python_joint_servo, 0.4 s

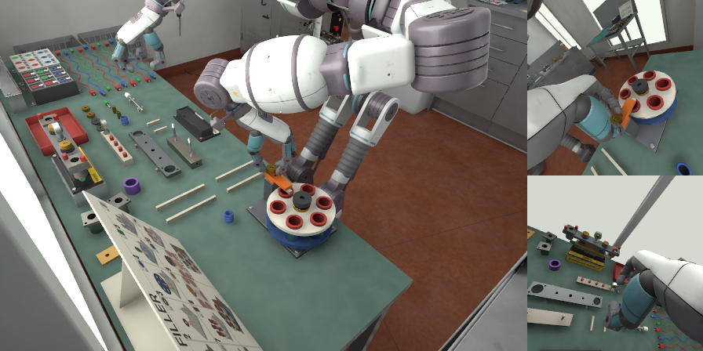R joints 119 58 -89 123 59 -86 80, 682 -220 245, 0 0 -100, 97 -26 0, 26, tips 24 26 134, 25 90 136, 9 54 93. L joints 128 42 -117 108 113 -106 -154, 564 239 132, -4 2 -100, 81 -59 -5, 22, tips 22 -36 153, 35 -78 155, 9 -78 155. Torso joints 473. Base. Camera 1019 753 710, -48 -57 -67, -78 62 3
right.servo_j([2.073, 1.005, -1.557, 2.142, 1.022, -1.510, 1.404])
right.gripper.move(0.026)
right.move_thumb(0.024, 0.026, 0.134)
right.move_index(0.025, 0.090, 0.136)
right.move_middle(0.009, 0.054, 0.093)
left.servo_j([2.231, 0.725, -2.039, 1.886, 1.971, -1.848, -2.682])
left.gripper.move(0.022)
left.move_thumb(0.022, -0.036, 0.153)
left.move_index(0.035, -0.078, 0.155)
left.move_middle(0.009, -0.078, 0.155)
torso.move(0.473)
base.move(0.000, 0.000, 0.000)

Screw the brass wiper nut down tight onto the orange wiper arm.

right.servo_j([2.067, 1.002, -1.561, 2.141, 1.018, -1.508, 1.407])
right.move_index(0.025, 0.090, 0.135)
right.move_middle(0.009, 0.055, 0.092)
left.servo_j([2.212, 0.776, -2.038, 1.802, 2.155, -1.747, -2.389])
left.gripper.move(0.031)
left.move_thumb(0.022, -0.032, 0.153)
left.move_index(0.035, -0.083, 0.155)
left.move_middle(0.009, -0.084, 0.155)
torso.move(0.475)
